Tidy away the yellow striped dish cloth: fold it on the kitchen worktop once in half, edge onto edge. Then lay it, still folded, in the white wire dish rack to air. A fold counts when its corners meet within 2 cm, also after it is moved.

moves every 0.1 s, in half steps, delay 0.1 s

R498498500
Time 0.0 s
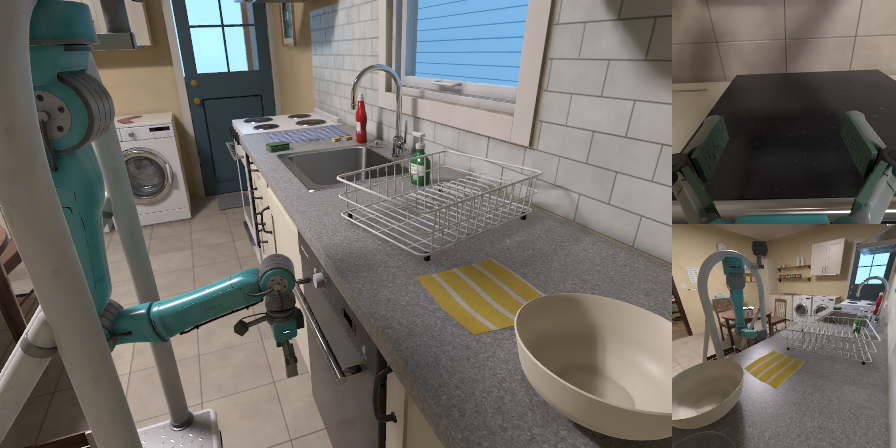C524 R464669433500600500466500594096

R497482492499498492500
R494458479494494479500
R495428465487488469500
R500400454479482462500
R511384449473480464500
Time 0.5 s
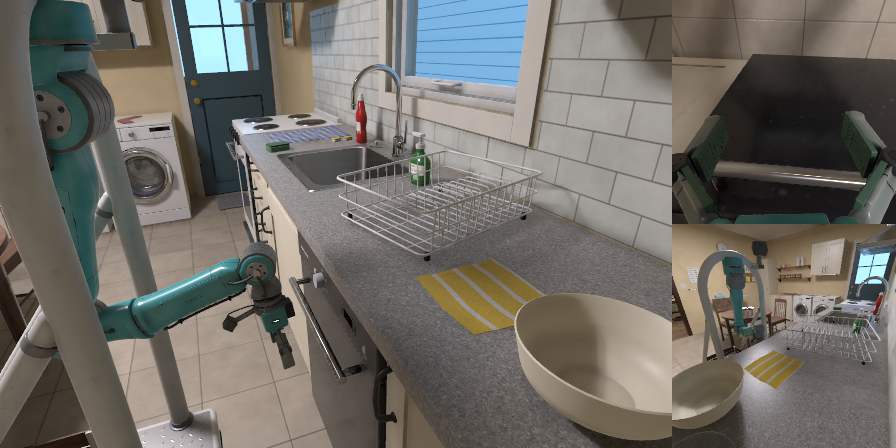C524 R464654426522597491459517590096

R524378450467480469500
R540380455462482479500
R552382460459482486500
R559382465459480492500
R565384470458480496500
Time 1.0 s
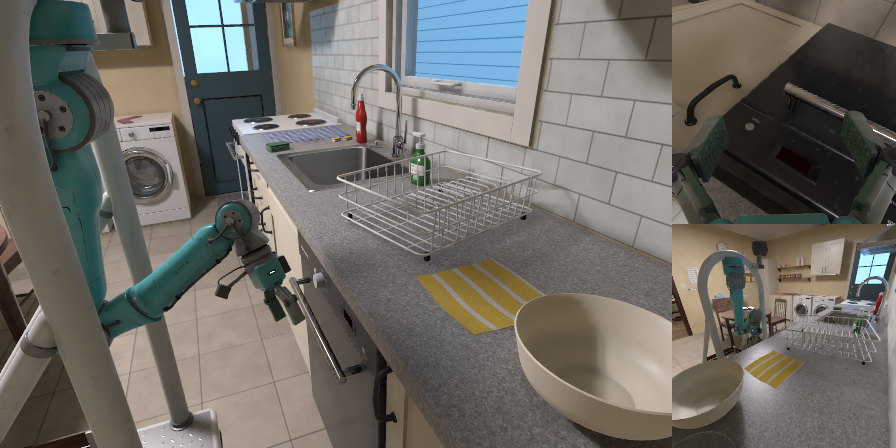C524 R475621414543584466449553568096

R571386474460476498500
R572386478464468501500
R578390485474468498500
R583396491487472491500
R583412497508484483500
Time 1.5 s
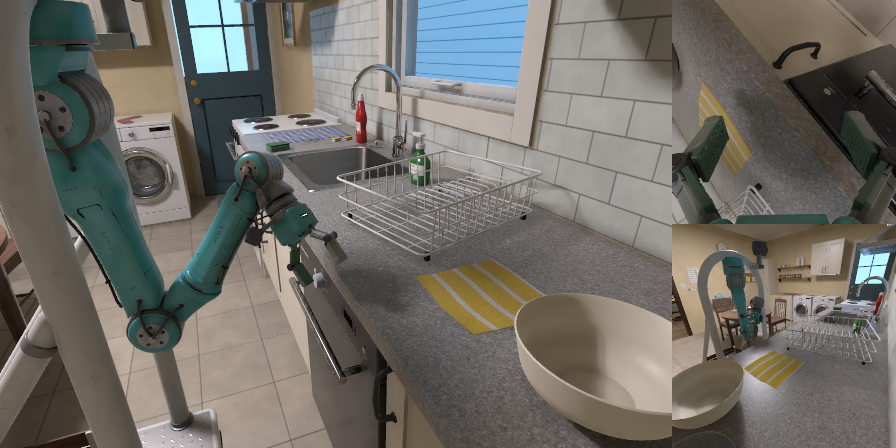C524 R496591409556572458437569535096

R580436503528502474500
R574458506541514471500
R566474508544520474500
R557482509546520476500
R551486511546520478500
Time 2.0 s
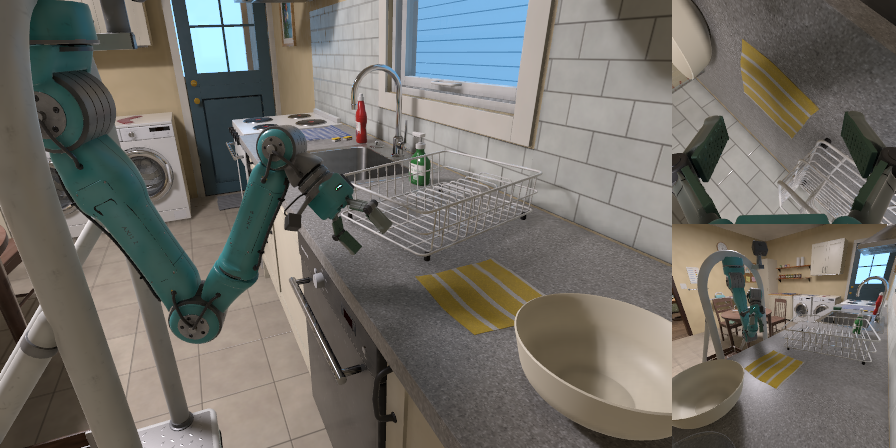C524 R517579411569568476459564565096

R541488508540518483500
R530492507529514489500
R516496503519508494500
hold
hold
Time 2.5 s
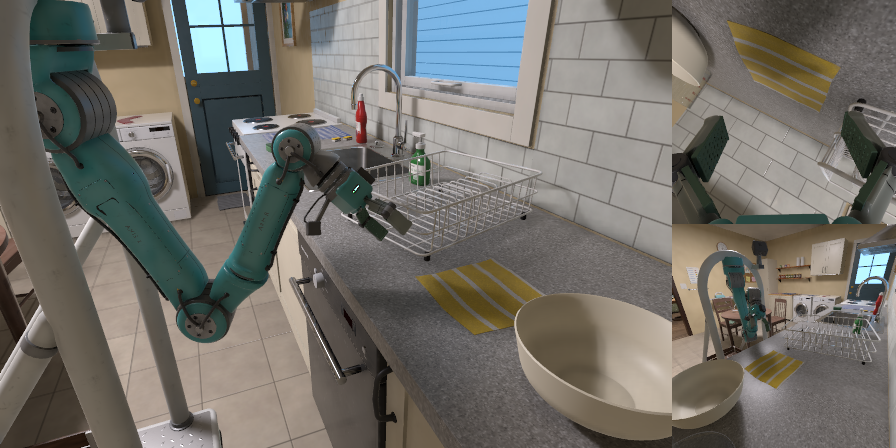C524 R524578412573567484473550582096

hold
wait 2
R496496500
hold
hold
R500500500502500500460
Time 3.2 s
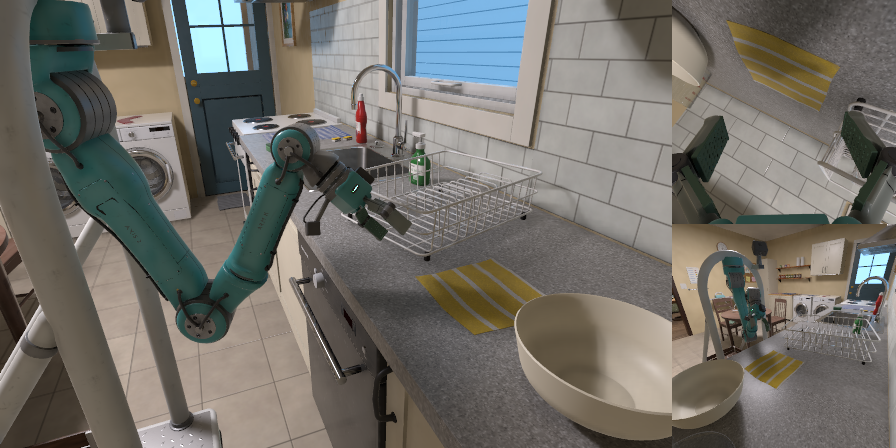C524 R524578412573566484473550582096

R510508505508498503460
R521520510515494507460
R531530515523492510500
R537536515527492510500
R541536518529492511460
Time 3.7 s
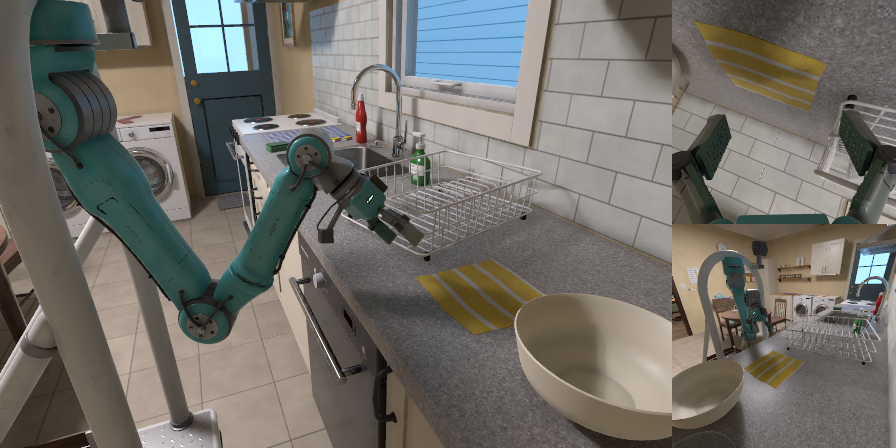C524 R531585415569573499466534588078

R541536518529490513460
R539536517529490513461
R537534515529492511500
R531532515523492508500
R521528510517494508500
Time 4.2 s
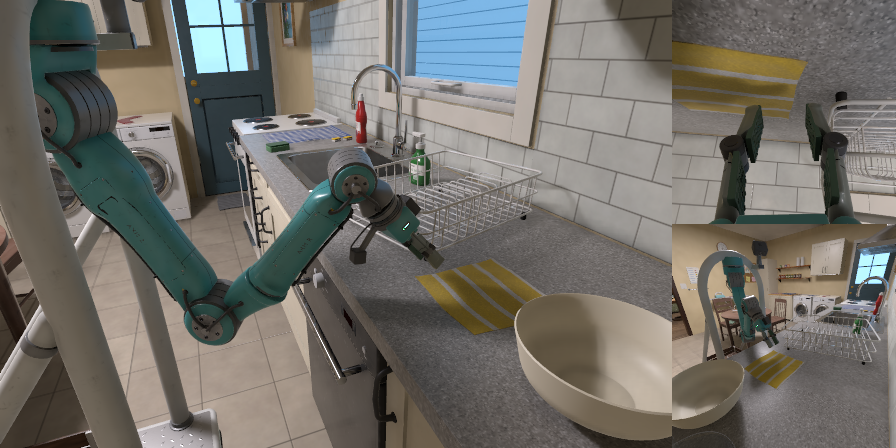C524 R542595420559577524456506590022

R511526507512496505500
R504524502
R500524500
R498522500
R498514500
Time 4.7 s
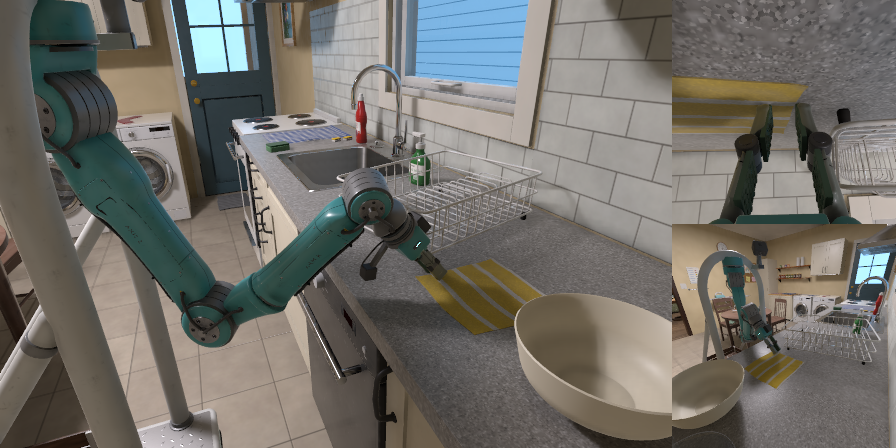C524 R544602420558577529455500589020

hold
hold
R498504498500500502490
R500502496500500502490
R501502494500500500490
R501502494
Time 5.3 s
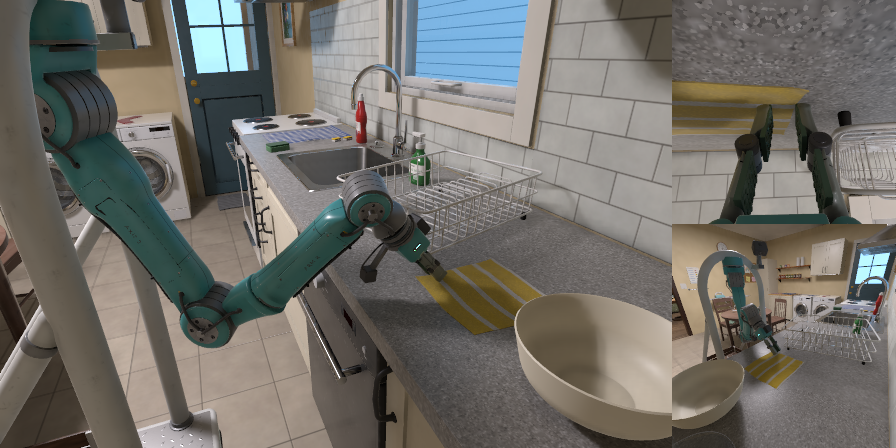C524 R544602420557576529454500589020

R501502494
R501502494500500502494
R500502496500500502495
hold
hold
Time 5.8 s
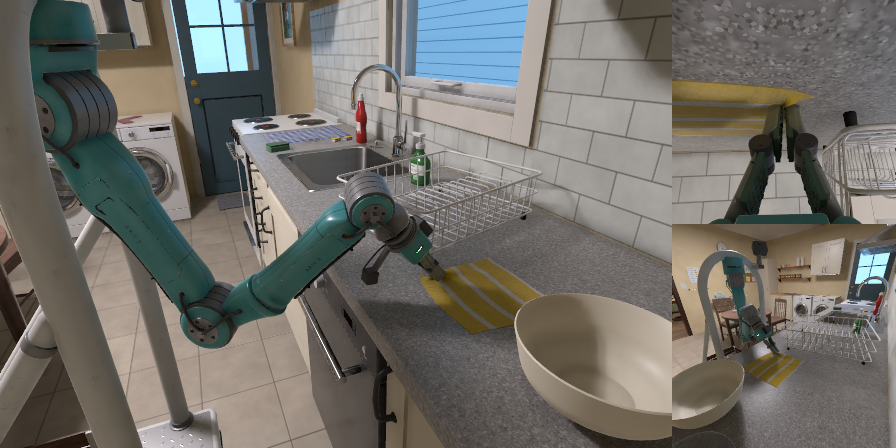C524 R545602419557577530454500589002

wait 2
R509476491506506503500
R524452478512510505500
R544454456512510505500
R560468435510512505500
R555474421508512505500
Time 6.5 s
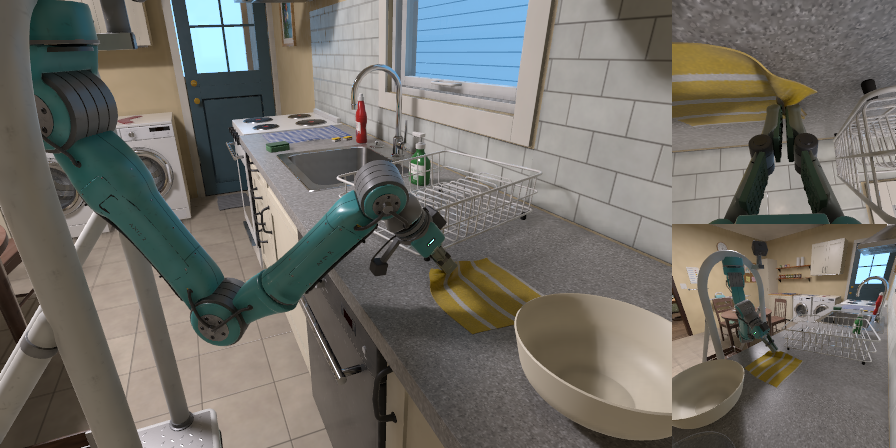C524 R552595411557576531461491592002

R542480411506512503500
R517494403506512501500
R492512403504510500500
R484534426498510498500
R486546457496508498500
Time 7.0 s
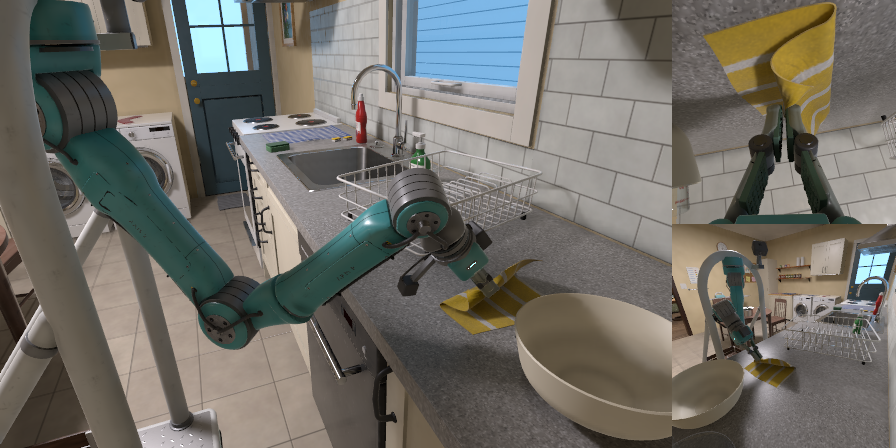C524 R558594386558576529471486595002

R490530481496504500500
R494508495
hold
hold
hold
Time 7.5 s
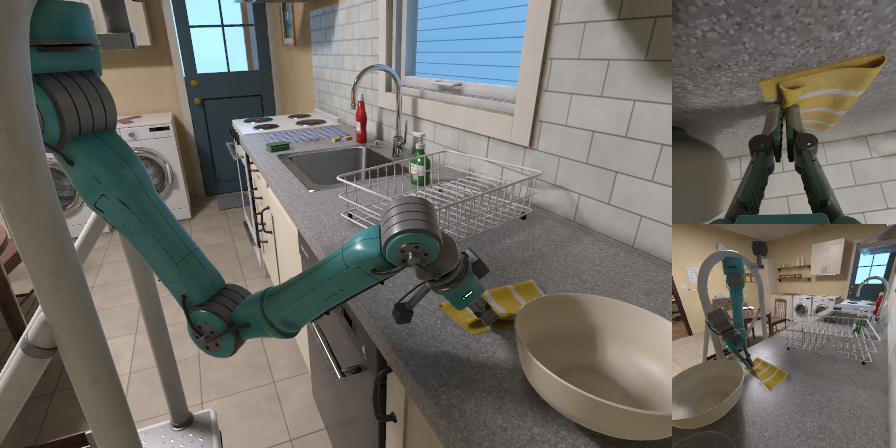C524 R557600382559576526473488596002

hold
hold
R500496504
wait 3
R498496500500500498523
hold
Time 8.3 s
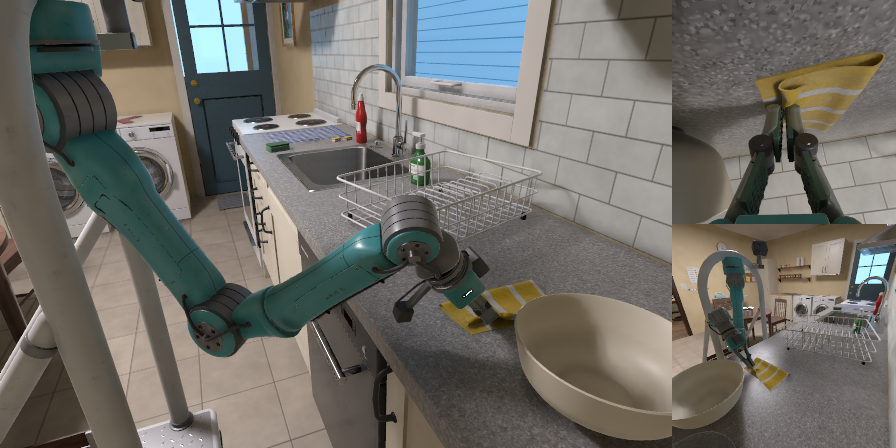C524 R557600383560576526473488596002

hold
hold
hold
hold
hold
hold
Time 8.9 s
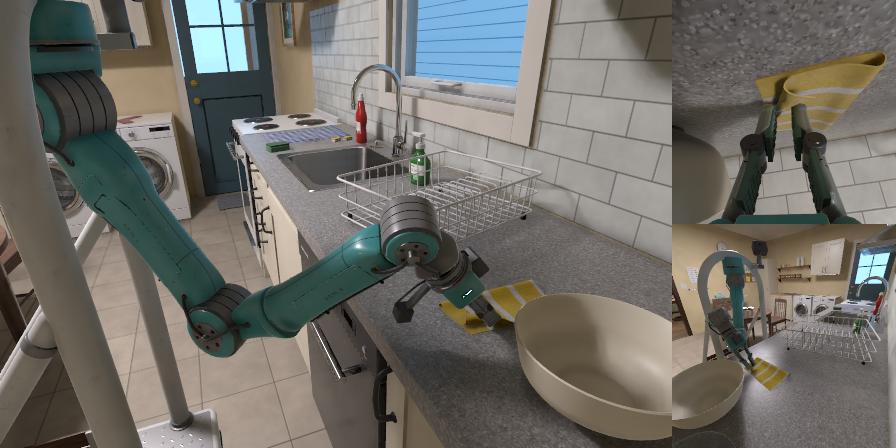C524 R557600383560576526473488596025

hold
hold
R498498496498500500500
R499496488492500497500
R499494484490500495500
R499494484490500495500
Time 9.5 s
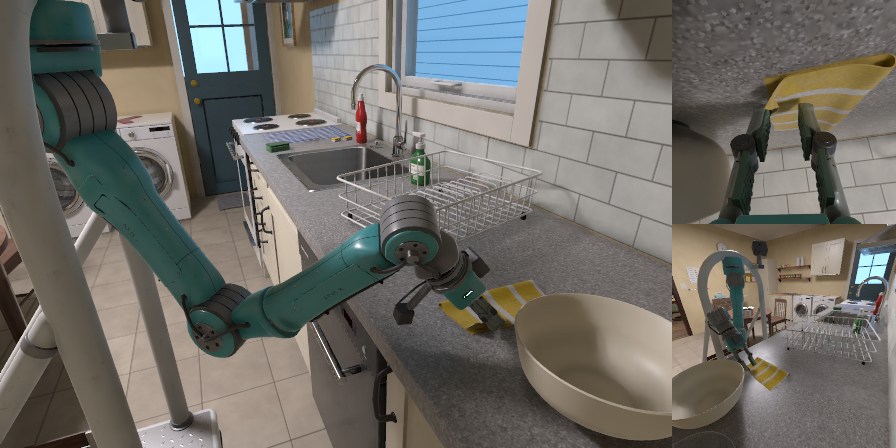C524 R557600381561576523473493596025

R499484490490500497500
R496468500492500497500
R495458506
R495460510
R495472508
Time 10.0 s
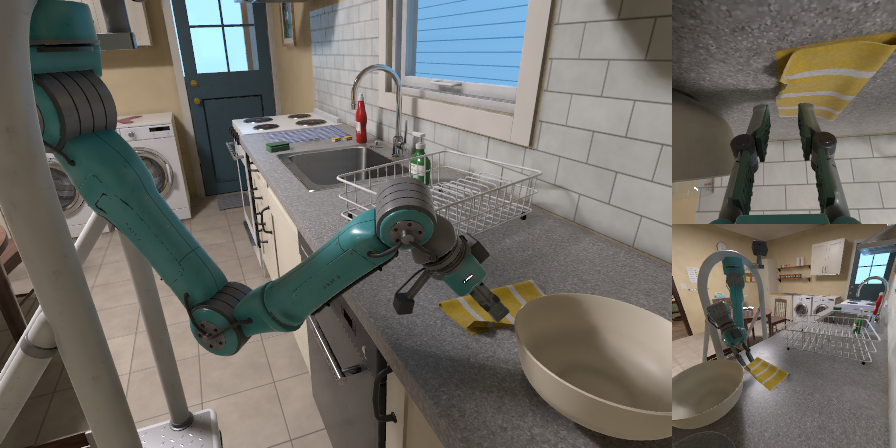C524 R557592381562576519473498596025

R496486504
hold
hold
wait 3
R498498498
hold
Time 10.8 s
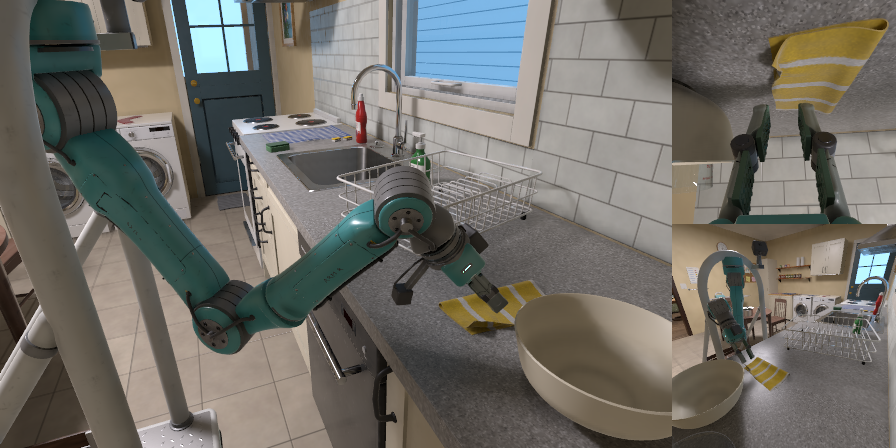C524 R557591381562576519473498596025

hold
R498496500
hold
R496498502500502502474
R493500507497506508500
R491502513495508516500
R488504517494510522500
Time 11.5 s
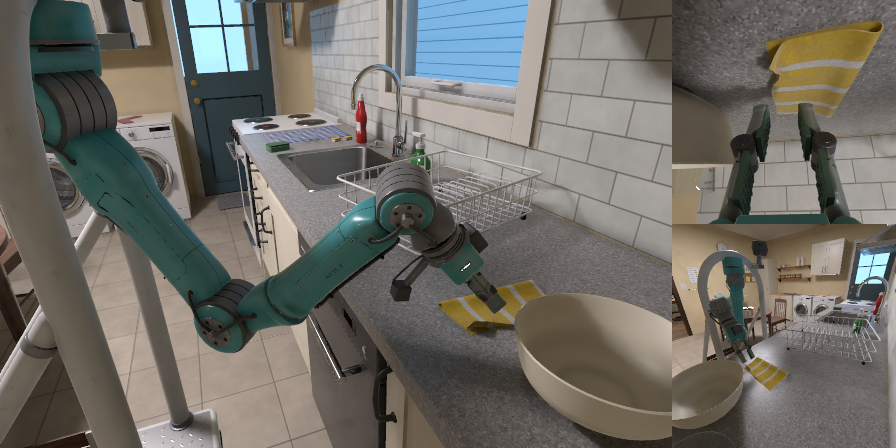C524 R556591382558580515477498597025

R484510519494512524500
R485518513494512526500
R489522507494510524500
R496524496494508520500
R501524484497506514500
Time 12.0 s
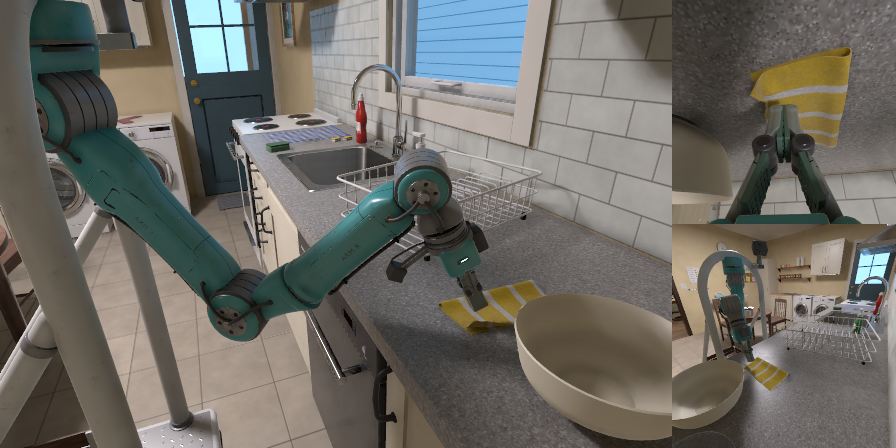C524 R553597384540591506487500599000

R504518474497504508500
R504512472
R502510480
R501512490
hold
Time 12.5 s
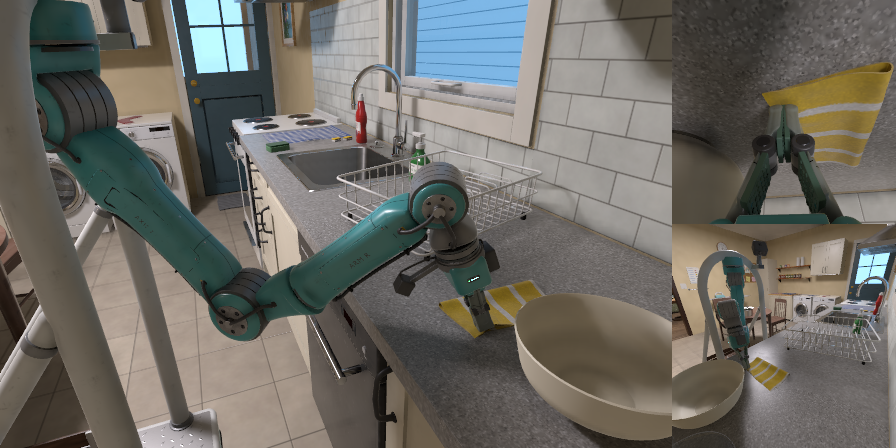C524 R555602379537593504489500599000

hold
R498500500
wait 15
R498496502
R499476510500498500500
R500458518498492500522
R512462523492474501500
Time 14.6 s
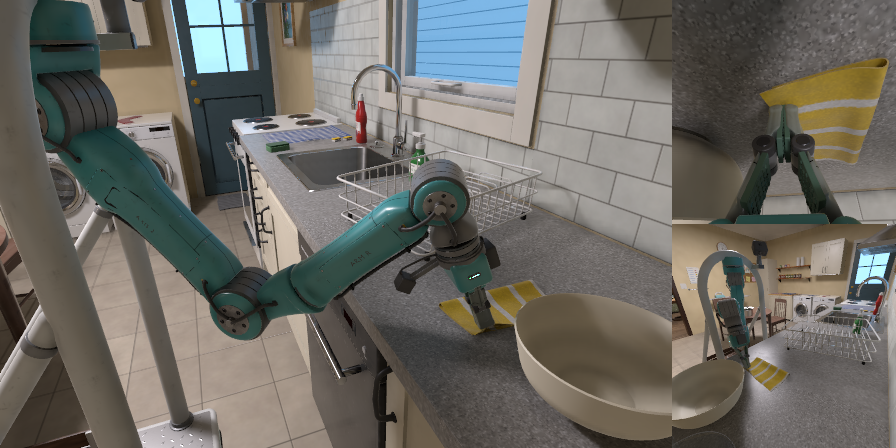C524 R555598381537593504486501599000

R524480524486456505500
R528490521483450507500
R529492517482448504500
R529494517482448504500
R531494517481448506500
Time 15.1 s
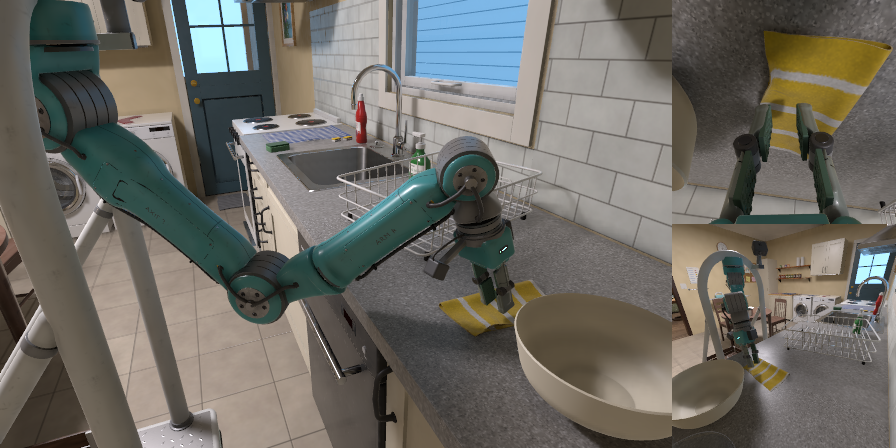C524 R563595386529595505442514581022

R531494515481448506500
R529496517481448508500
R531496517483446511500
R531494515483446511500
R531492515483448513500
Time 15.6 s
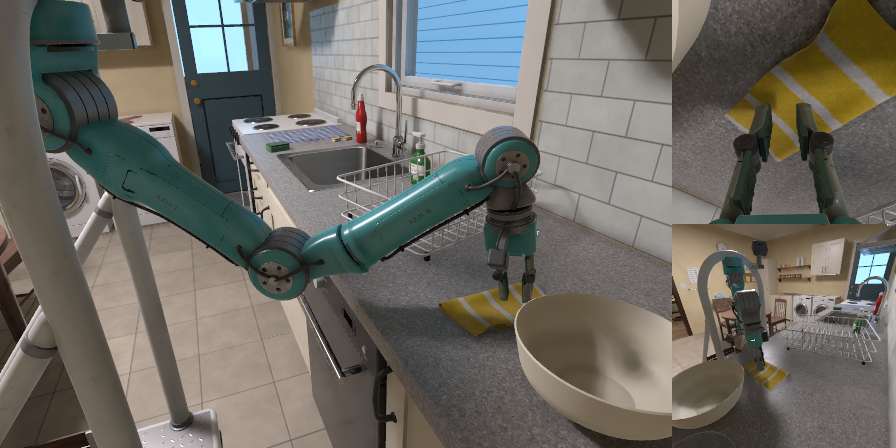C524 R573595390518598501409516538022

R531494515483448513500
R531494515483446511500
R531494517483446509500
R531494517483448507500
R531496515483448507500
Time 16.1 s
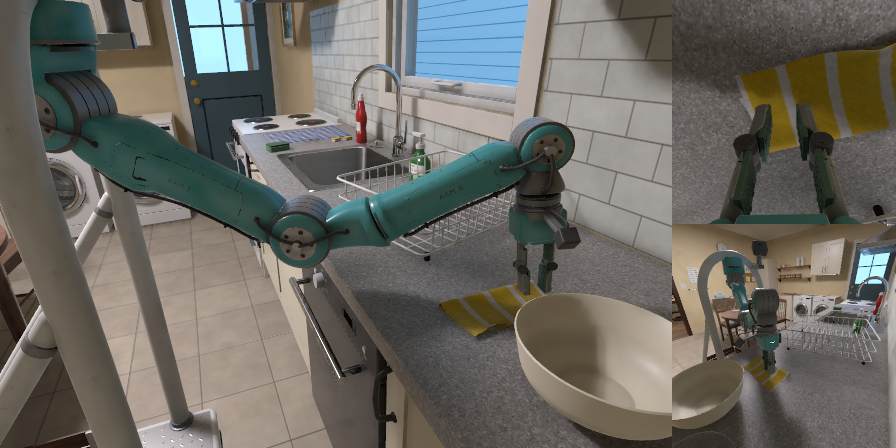C524 R582594395509599492401508486022

R527502512485450507500
R523510512488458505500
R513522509492474503500
R504530502
R498530500
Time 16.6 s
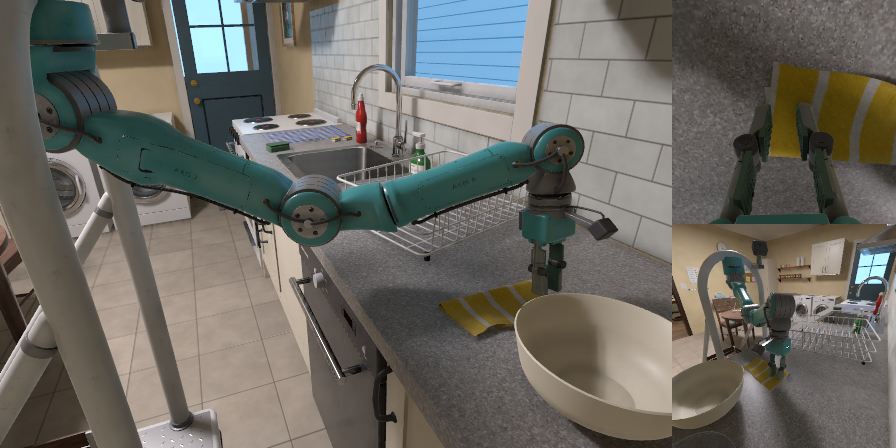C524 R588599397507599485410500456022

R498522500
R498510500
hold
hold
R498498500
R496498500500500500490
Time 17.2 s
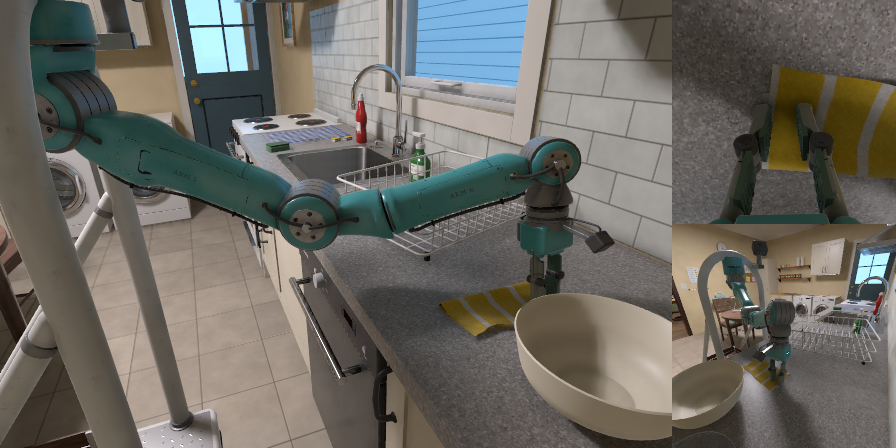C524 R588602397508599485410500456022

R496498500500500500490
R494498497498500500490
hold
R494498499500500500500
R494498499500500500494
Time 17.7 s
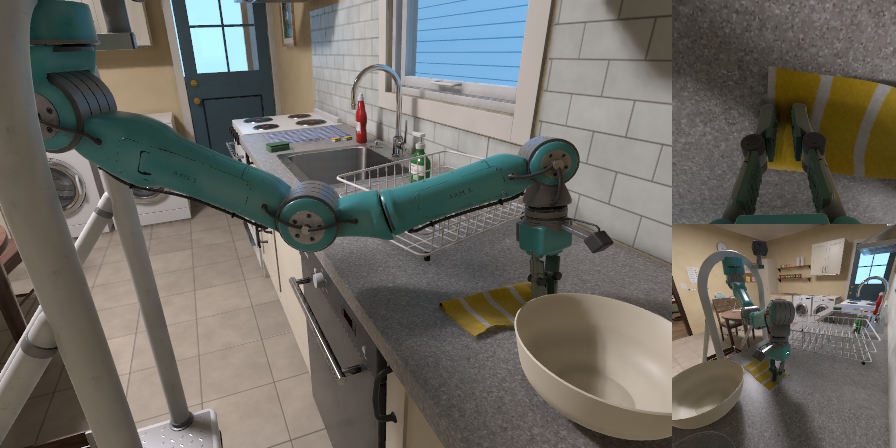C524 R587602397508598484410500456012

R494498497500500500494
R496498498500500500494
R496498500500500500495
hold
R498498500
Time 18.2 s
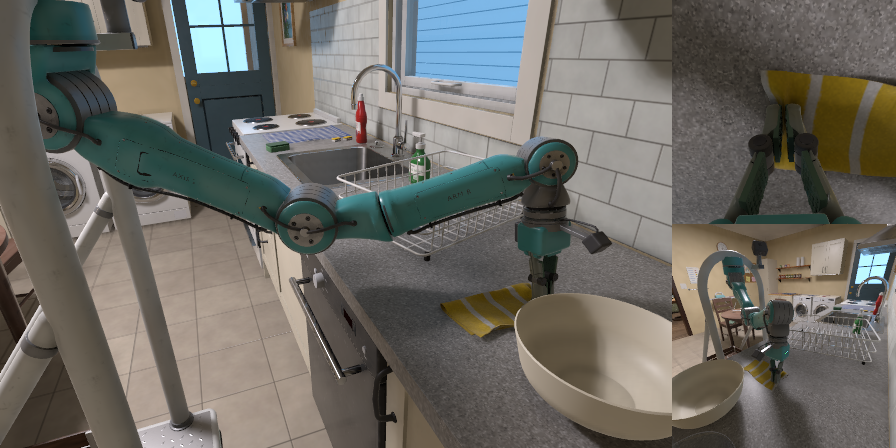C524 R586602397508598484410500456003

hold
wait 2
R496488500
R496480502
R493476505
R491478509
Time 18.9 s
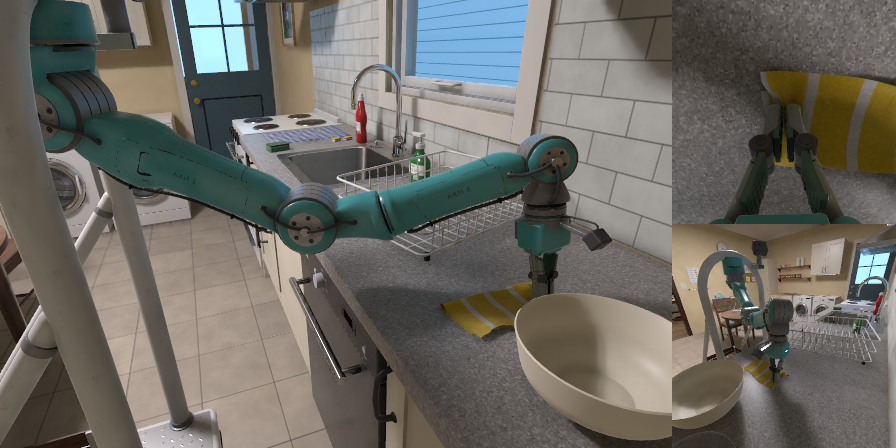C524 R586600397508598484410500456002

R493484513
R492490517
R492494517
R495498516
hold
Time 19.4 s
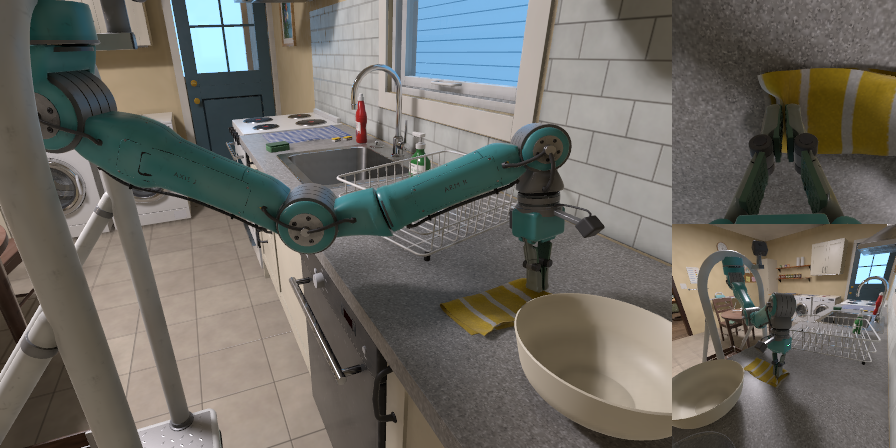C524 R585597401508598484410500456002

R498498502
hold
hold
R497504494
R497510490
R497512490
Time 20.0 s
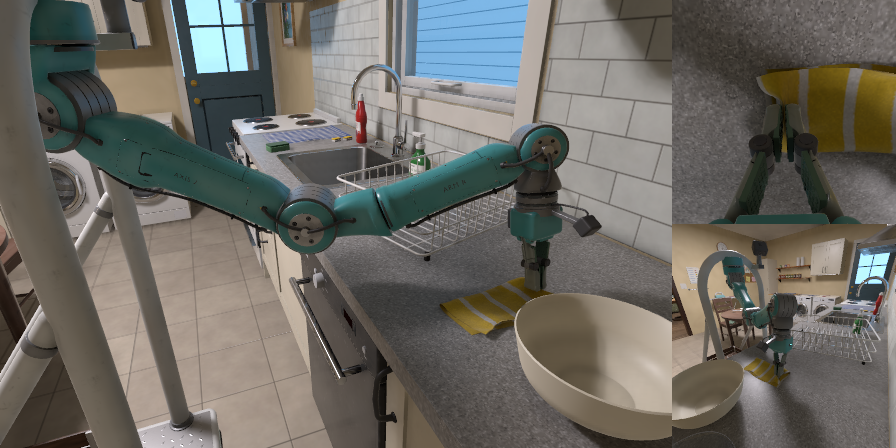C524 R584599400508598484410500456002

R497512494
R496508496
hold
hold
hold
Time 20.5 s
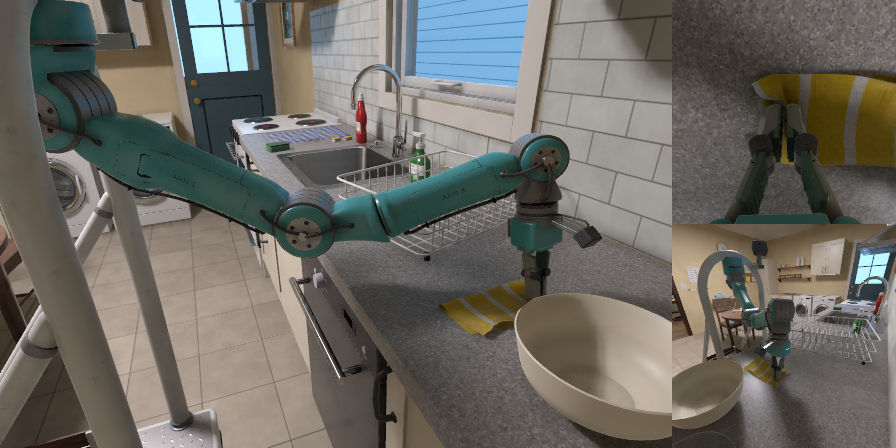C524 R584601399508598484410500456002

R497494506
R495494508
R495498506
R496502504500500500526
hold
hold
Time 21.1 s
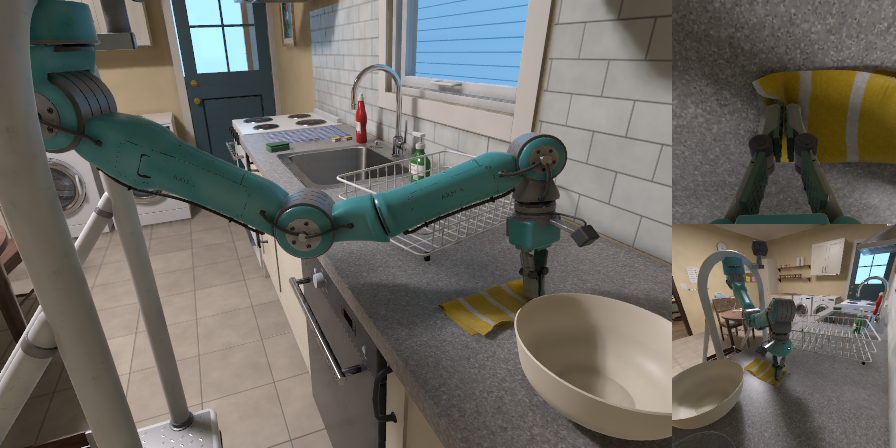C524 R584602400508598484410500456002

hold
hold
hold
R498494500
R498478500
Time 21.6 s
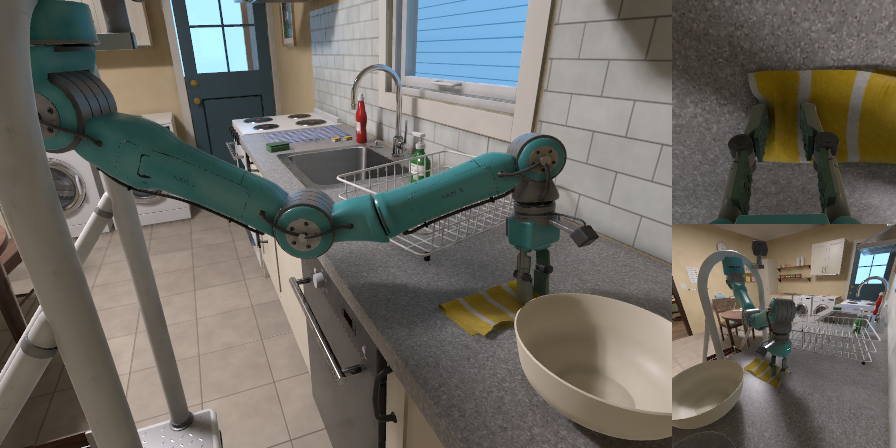C524 R584601400508598484410500456028

R498460500
R498456500
R498466500
R498480500
hold
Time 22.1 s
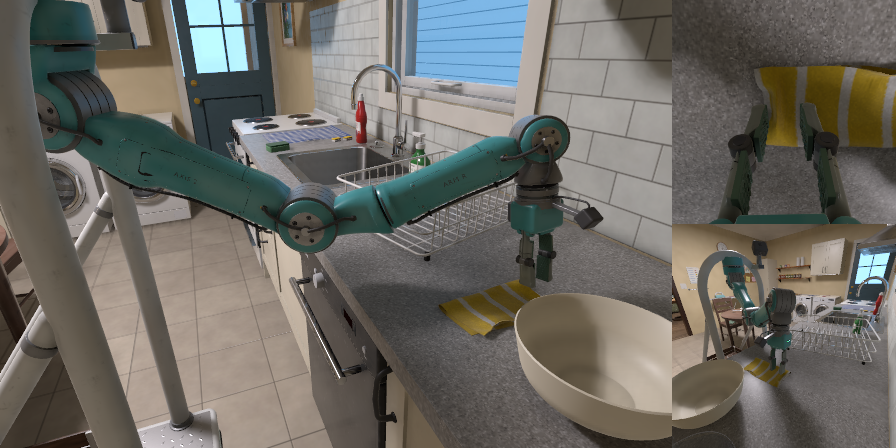C524 R584593400508598484410500456028

hold
hold
R471498489493492493494
R444500477485482489500
R426504469481476486500
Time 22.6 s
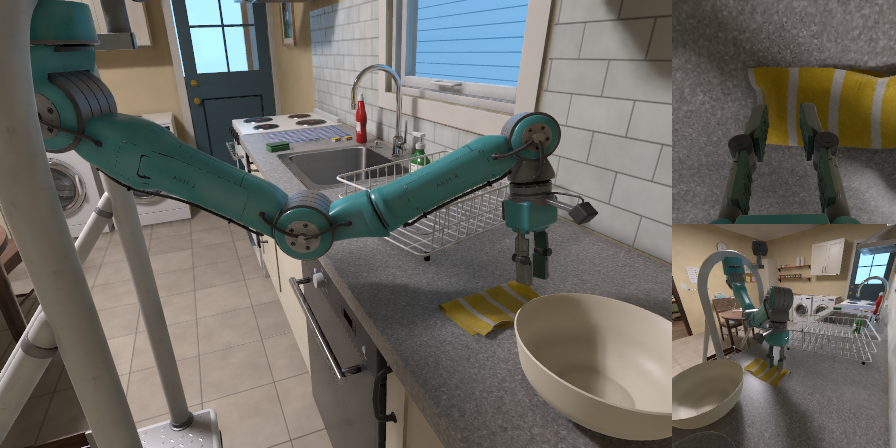C524 R578593398513597480413501450028

R417502467479474484500
R411502464477472484500
R415504464477472486500
R424512469481478488500
R440518475487484493500
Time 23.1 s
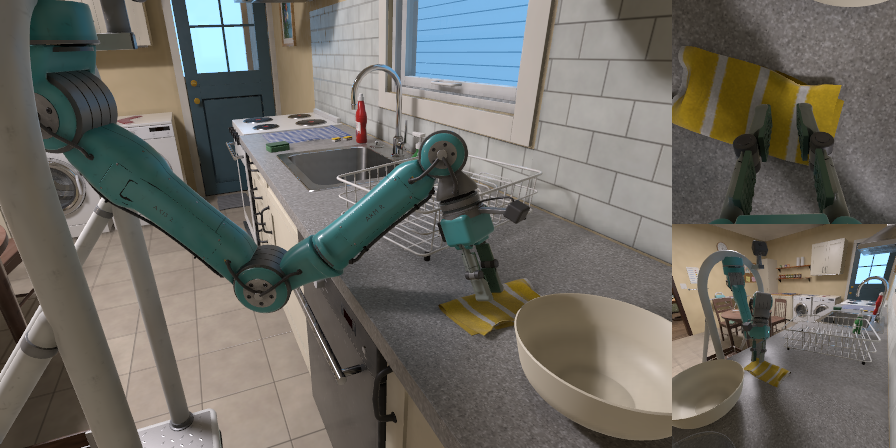C524 R556595389534588467429502430022

R463524483496490500500
R483526492502496504500
R492524497
R496518500
R498510500
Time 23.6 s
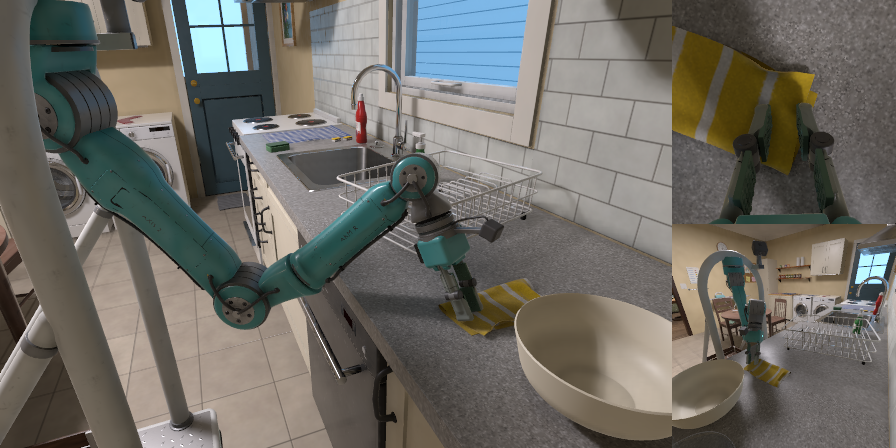C524 R551602387535588468432500427022

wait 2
R498498500
R498498500500500500490
R500498500500500500490
R502498502500500500490
R502498504
R502498504
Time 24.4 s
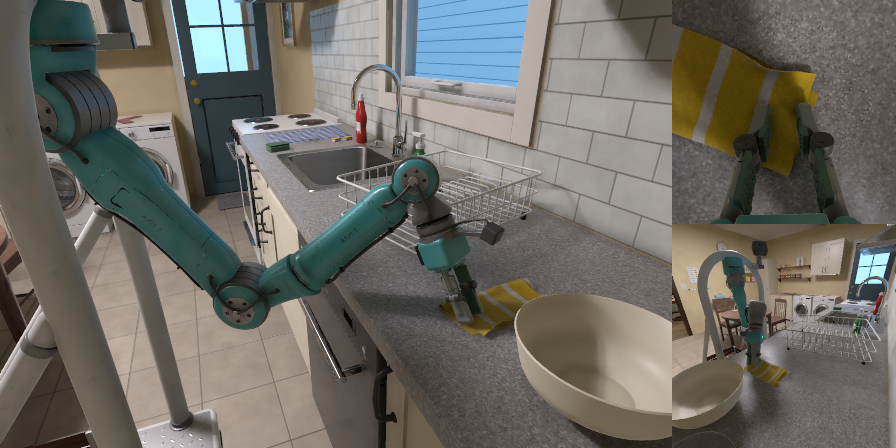C524 R552602388535588468432500427015

R502500502500500500493
R502500502500500500494
R500498502500500500494
R500498500500500500494
hold
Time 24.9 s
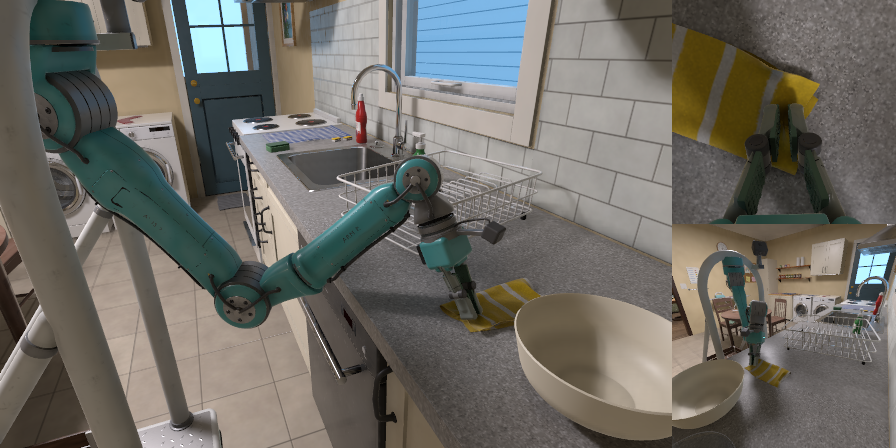C524 R552602388534588468432500427003

R498498500500500500495
hold
hold
R498490502
R498484504
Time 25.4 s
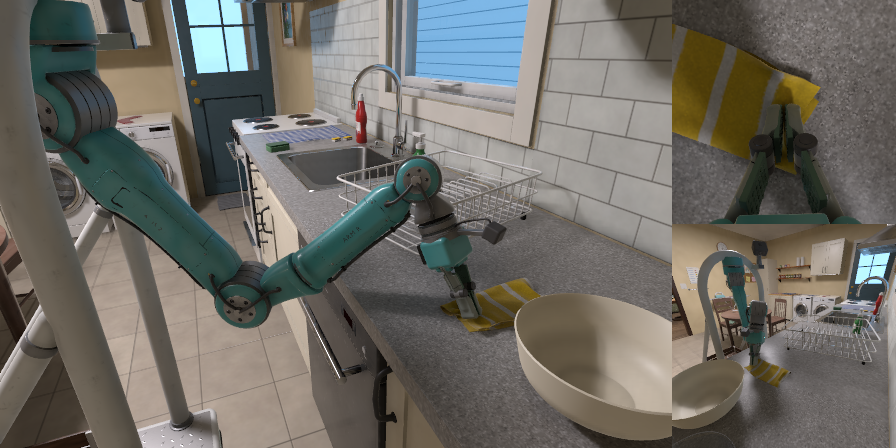C524 R552601388534588468432499427002

R497482506
R495484510
R491490509
R491498507
R492504503
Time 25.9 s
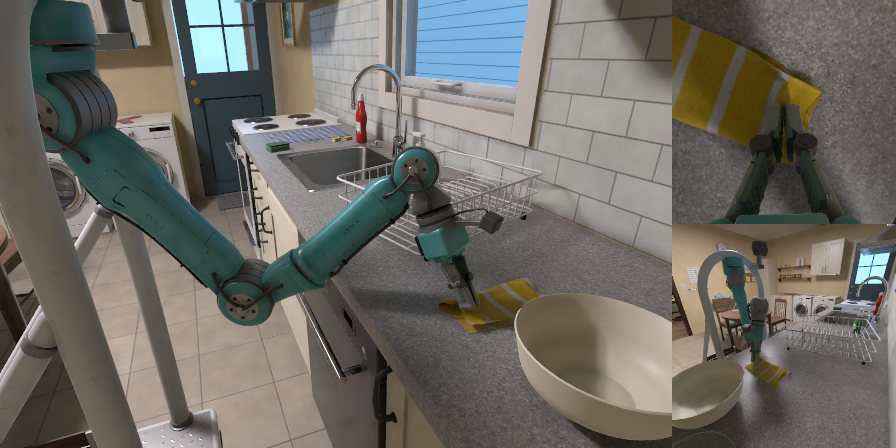C524 R551599390534588468432500427002

R494508499
R496506500
hold
R498496500
hold
hold
